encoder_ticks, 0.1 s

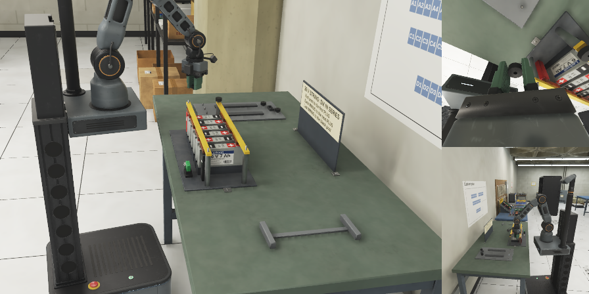R joints 0 11 128 0 41 -33, 402 2 166, 0 0 -100, 54 -84 0, 25. Torso joints 579. Base. Camera -164 -1719 739, 34 84 -42, 93 -36 4
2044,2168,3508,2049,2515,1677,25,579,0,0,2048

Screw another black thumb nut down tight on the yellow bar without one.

2116,2106,3545,2041,2539,1394,0,579,0,0,2048
